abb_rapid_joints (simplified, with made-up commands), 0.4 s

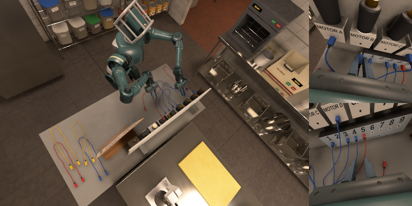R joints 118 48 -120 143 52 -93 122, 409 -230 133, 66 -31 -68, -43 -90 -1, 24. L joints 107 5 -108 78 69 -48 62, 614 -93 170, 66 -32 -68, -44 -90 0, 13. Torso joints 355. Base. Camera 449 -836 1267, -2 44 -90, 89 42 19
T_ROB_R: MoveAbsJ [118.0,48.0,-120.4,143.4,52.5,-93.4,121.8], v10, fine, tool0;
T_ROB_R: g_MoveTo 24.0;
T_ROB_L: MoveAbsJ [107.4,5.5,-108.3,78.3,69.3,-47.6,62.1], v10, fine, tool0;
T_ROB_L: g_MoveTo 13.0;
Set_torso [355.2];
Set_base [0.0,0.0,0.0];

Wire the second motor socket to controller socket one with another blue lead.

T_ROB_R: MoveAbsJ [117.8,47.9,-120.5,143.4,52.2,-93.4,121.9], v10, fine, tool0;
T_ROB_L: MoveAbsJ [106.6,3.5,-108.1,71.1,73.7,-46.1,55.4], v80, fine, tool0;
T_ROB_L: g_MoveTo 0.0;
Set_torso [356.5];
Set_base [0.2,0.0,0.0];
